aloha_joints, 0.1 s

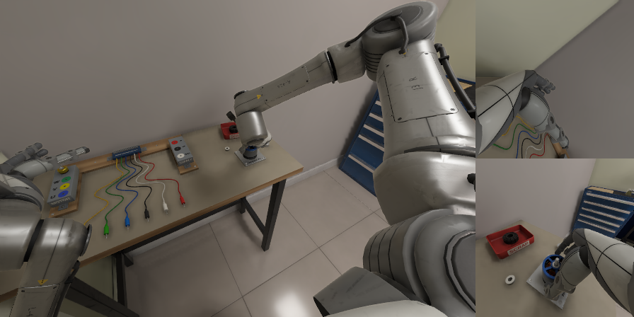R joints 101 68 -115 109 -125 72 -22, 638 -351 51, 44 12 -89, 25 -97 0, 43, tips 12 10 132, 16 92 134, 7 46 75, -11 45 65. L joints 26 22 -26 138 -17 -84 132, 617 171 238, 81 -58 -9, -57 -81 15, 104, tips 9 10 133, 25 -112 135, 7 -113 135, -11 -113 131. Torso joints 623. Base. Head -27 41. Camera 131 -39 509, 67 -34 -66, -45 -89 0
[0.446, 0.386, -0.450, 2.402, -0.297, -1.464, 2.305, 1.00, 0.009, 0.010, 0.133, 0.025, -0.112, 0.135, 0.007, -0.113, 0.135, -0.011, -0.113, 0.131, 1.767, 1.188, -2.003, 1.908, -2.182, 1.259, -0.386, 0.42, 0.012, 0.010, 0.132, 0.016, 0.092, 0.134, 0.007, 0.046, 0.075, -0.011, 0.045, 0.065, 0.623, 0.000, 0.000, 0.000, -0.471, 0.719]

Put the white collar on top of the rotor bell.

[0.445, 0.386, -0.449, 2.402, -0.297, -1.464, 2.305, 1.00, 0.009, 0.010, 0.133, 0.025, -0.112, 0.135, 0.007, -0.113, 0.135, -0.011, -0.113, 0.131, 1.811, 1.207, -1.992, 1.903, -2.130, 1.271, -0.466, 0.32, 0.015, 0.020, 0.122, 0.016, 0.086, 0.127, 0.007, 0.047, 0.080, -0.011, 0.043, 0.072, 0.623, 0.000, 0.000, 0.000, -0.470, 0.719]
